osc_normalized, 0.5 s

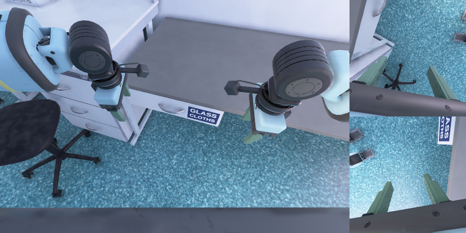R 420 -203 901, 9 -2 -100, 98 -17 9, 60. L 504 156 899, 15 -1 -99, -99 4 -15, 80. Base. Head 0 54. Camera 198 0 1268, 58 0 -81, 0 -100 0

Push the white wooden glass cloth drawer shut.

done
